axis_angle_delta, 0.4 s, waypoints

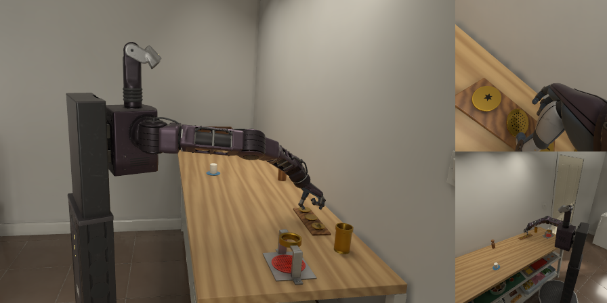R 674 -257 56, 0 0 -100, 92 -40 0, 38, tips 13 5 98, 13 74 99, 5 37 62, -9 34 55, -18 33 50. Base. Camera -301 -1295 627, 48 84 -25, 87 -48 4

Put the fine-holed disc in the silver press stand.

position: -0.1 0.0 -4.3; rotation: 0.35 -0.94 -0.06 0.1; gripper: 4.0; thumb: 0.0 -0.2 0.0; index: 0.0 0.2 0.0; middle: 0.0 0.0 0.0; ring: 0.0 0.0 0.0; little: 0.0 0.0 0.0
